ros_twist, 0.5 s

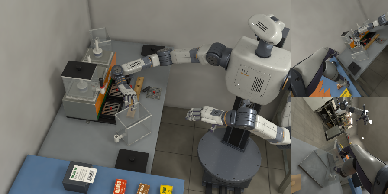R 440 -547 148, 53 32 -79, 13 88 45, 30, tips 15 24 125, 24 69 125, 6 69 126, -10 40 66, -22 39 60. L 573 -88 458, 0 -36 -93, 0 93 -36, 96, tips 15 12 123, 21 -106 124, 4 -106 125, -13 -107 122, -28 -104 102. Base. Camera 1433 153 1527, -59 -35 -73, -52 85 1

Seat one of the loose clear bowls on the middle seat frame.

right_twist: {linear: {x: 0.000, y: 0.000, z: -0.008}, angular: {x: 0.00, y: 0.00, z: 0.00}}
right_gripper: {position: 0.028}
right_thumb: {thumb_x: 0.001, thumb_y: 0.006, thumb_z: 0.000}
right_index: {index_x: 0.000, index_y: -0.006, index_z: -0.001}
right_middle: {middle_x: 0.000, middle_y: -0.005, middle_z: 0.000}
right_ring: {ring_x: 0.000, ring_y: 0.000, ring_z: 0.000}
right_little: {little_x: 0.000, little_y: 0.000, little_z: 0.000}
left_twist: {linear: {x: 0.000, y: 0.000, z: 0.000}, angular: {x: 0.00, y: 0.00, z: 0.00}}
left_gripper: {position: 0.096}
left_thumb: {thumb_x: 0.000, thumb_y: 0.000, thumb_z: 0.000}
left_index: {index_x: 0.000, index_y: 0.000, index_z: 0.000}
left_middle: {middle_x: 0.000, middle_y: 0.000, middle_z: 0.000}
left_ring: {ring_x: 0.000, ring_y: 0.000, ring_z: 0.000}
left_little: {little_x: 0.000, little_y: 0.000, little_z: 0.000}
cmd_vel: {linear: {x: 0.000, y: 0.000}, angular: {z: 0.000}}
